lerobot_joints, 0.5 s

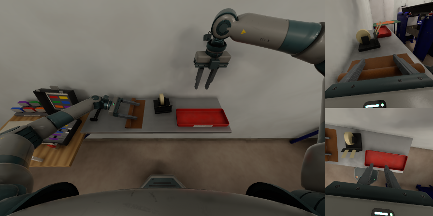R joints 101 42 -90 110 -80 94 -111, 561 -201 1142, 0 0 -100, 0 -100 0, 42. L joints 44 51 -65 83 139 -57 84, 581 179 904, 0 -93 -36, -100 0 0, 106. Torso joints 790. Base. Head 0 52. Camera 130 0 1508, 62 0 -79, 0 -100 0
{"right_j1.pos": 101.3, "right_j2.pos": 41.7, "right_j3.pos": -90.0, "right_j4.pos": 109.8, "right_j5.pos": -79.5, "right_j6.pos": 94.3, "right_j7.pos": -111.5, "right_grip.pos": 33, "left_j1.pos": 44.0, "left_j2.pos": 50.6, "left_j3.pos": -65.1, "left_j4.pos": 82.6, "left_j5.pos": 138.7, "left_j6.pos": -57.5, "left_j7.pos": 84.1, "left_grip.pos": 83, "t1.pos": 789.8, "forward.pos": 0.0, "left.pos": 0.0, "turn_left.pos": 0.0, "pan.pos": 0.0, "tilt.pos": 51.6}

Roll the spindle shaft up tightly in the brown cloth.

{"right_j1.pos": 101.4, "right_j2.pos": 41.8, "right_j3.pos": -90.0, "right_j4.pos": 110.0, "right_j5.pos": -79.5, "right_j6.pos": 94.3, "right_j7.pos": -111.3, "right_grip.pos": 33, "left_j1.pos": 44.8, "left_j2.pos": 52.9, "left_j3.pos": -64.3, "left_j4.pos": 85.1, "left_j5.pos": 138.9, "left_j6.pos": -57.9, "left_j7.pos": 85.9, "left_grip.pos": 83, "t1.pos": 789.6, "forward.pos": 0.0, "left.pos": -0.1, "turn_left.pos": 0.0, "pan.pos": 0.0, "tilt.pos": 51.6}
